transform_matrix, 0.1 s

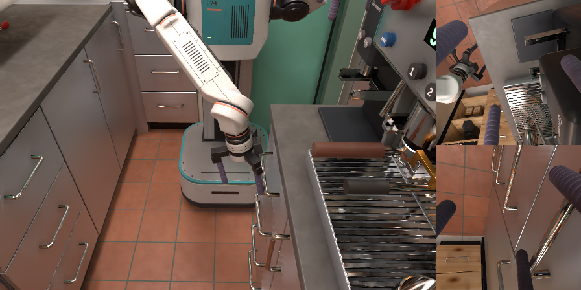R 680 57 75, 0 21 -98, -87 48 10, 115. L 536 252 504, 0 0 -100, 0 100 0, 116. Camera 1295 -15 749, -75 -2 -67, -2 100 0
right matrix: -0.493 -0.870 0.000 0.680 -0.851 0.482 0.208 0.057 -0.181 0.102 -0.978 0.075; gripper: 0.115
left matrix: -1.000 -0.002 -0.002 0.536 -0.002 1.000 -0.001 0.252 0.002 -0.001 -1.000 0.504; gripper: 0.116

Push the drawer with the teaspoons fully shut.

right matrix: -0.498 -0.867 0.000 0.680 -0.848 0.486 0.212 0.045 -0.184 0.106 -0.977 0.082; gripper: 0.116
left matrix: -1.000 -0.001 -0.001 0.536 -0.001 1.000 -0.001 0.255 0.001 -0.001 -1.000 0.504
